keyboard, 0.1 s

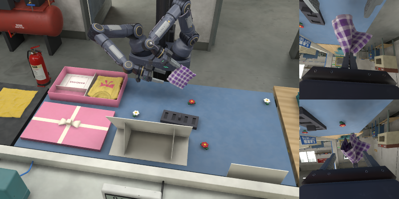R 85 1044 1310, 96 22 -16, 16 0 99, 86. L 174 965 1319, 80 58 -14, 17 0 99, 2. Base. Camera 1213, 0 69 73, 100 0 0

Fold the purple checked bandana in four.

R> d9 s2 L> x2
